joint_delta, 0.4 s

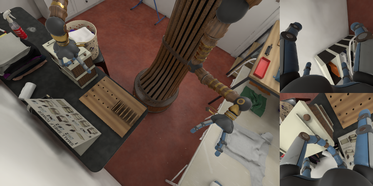R joints 32 95 -111 85 92 -74 28, 771 -206 1057, 2 -12 -99, 91 41 -3, 14, tips 0 -16 162, 129 0 171, 0 17 162, -124 0 174. L joints 28 -7 48 123 53 -86 -22, 380 664 1000, 81 14 -57, -40 -59 -71, 195, tips 0 110 179, 110 0 179, 0 -110 179, -110 0 179. Torso joints 478. Base. Camera 823 462 1803, -34 -29 -90, -80 60 10

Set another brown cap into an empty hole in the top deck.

R499489495498490505502486t500502499i500500500m500496498r494500496 Lm500500500
